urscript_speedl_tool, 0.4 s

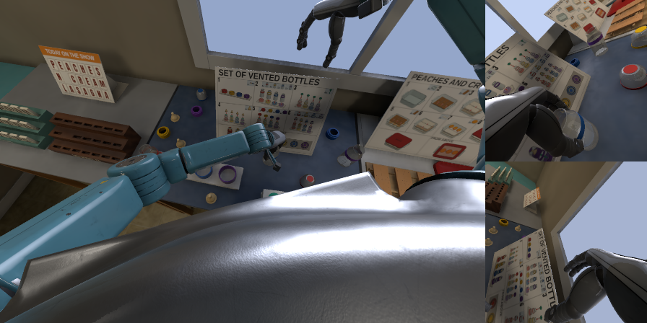R 184 269 435, 0 100 0, -57 0 82, 75, tips 15 2 125, 21 92 126, 4 91 125. L 115 568 304, 0 100 0, -67 0 -74, 51, tips 15 -13 124, 21 -79 125, 4 -79 125. Base. Camera 644, 0 91 42, 100 0 0

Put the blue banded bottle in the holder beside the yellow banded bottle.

speedl(in_tool([-0.047, -0.100, 0.086, 0.01, 0.01, -0.35]), a=5) # right
rq_move(56) # right
set_thumb([0.000, 0.000, 0.000]) # right
set_index([0.000, 0.000, 0.000]) # right
set_middle([0.000, 0.000, 0.000]) # right
speedl(in_tool([-0.057, 0.075, -0.087, 0.00, 0.00, -0.18]), a=5) # left
rq_move(159) # left
set_thumb([0.000, -0.003, 0.000]) # left
set_index([0.002, 0.006, -0.001]) # left
set_middle([0.000, 0.006, 0.000]) # left
set_base([0.000, 0.000, 0.000])
